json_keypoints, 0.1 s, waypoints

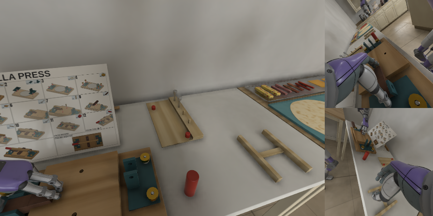R 442 -301 202, 0 0 -100, 26 97 0, 36, tips 15 21 124, 24 72 126, 6 72 125, -10 40 66. L 246 360 69, 2 -2 -100, -51 86 -3, 96, tips 15 13 123, 23 -106 124, 6 -106 126, -10 -41 64. Base. Camera 178 22 445, 78 20 -59, 25 -97 0
{"right": {"points": [442.4, -300.8, 322.4, 435.0, -327.7, 202.4, 449.6, -273.7, 202.4], "thumb": [14.8, 21.3, 124.4], "index": [24.1, 72.1, 125.6], "middle": [6.0, 72.5, 125.3], "ring": [-9.8, 40.2, 65.6]}, "left": {"points": [243.0, 362.2, 189.3, 216.0, 409.8, 67.7, 275.6, 310.3, 70.9], "thumb": [15.3, 12.6, 122.9], "index": [23.4, -105.5, 124.4], "middle": [6.3, -105.6, 125.5], "ring": [-9.9, -40.8, 64.2]}, "base": [0.0, 0.0, 0.000]}

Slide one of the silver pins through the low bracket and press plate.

{"right": {"points": [442.0, -300.7, 322.6, 434.6, -327.8, 202.6, 449.3, -273.3, 202.6], "thumb": [14.5, 21.1, 124.6], "index": [24.0, 72.0, 125.7], "middle": [6.1, 72.4, 125.4], "ring": [-9.8, 40.2, 65.7]}, "left": {"points": [242.7, 363.6, 212.4, 215.4, 409.7, 90.4, 275.0, 310.3, 94.6], "thumb": [15.3, 12.9, 123.2], "index": [23.3, -105.5, 124.6], "middle": [6.2, -105.8, 125.5], "ring": [-9.9, -40.4, 65.5]}, "base": [0.0, -0.1, 0.000]}
